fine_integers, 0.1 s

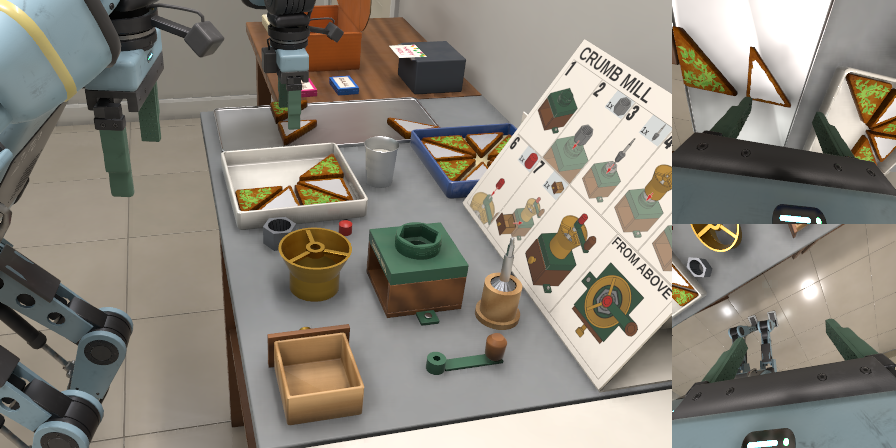R 354 -319 235, 0 0 -100, 0 -100 0, 110. L 479 192 65, 1 0 -100, 24 -97 0, 85. Base. Camera 552 -973 580, 1 84 -54, 100 1 4
35407,-31925,23497,-31410,7,-12,11000,47884,19174,6477,31144,3803,75,8534,0,0,0

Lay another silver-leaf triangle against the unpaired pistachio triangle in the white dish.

35407,-31938,23523,-31417,8,-14,11000,46449,20921,6592,31176,3795,-14,8534,0,-1,0
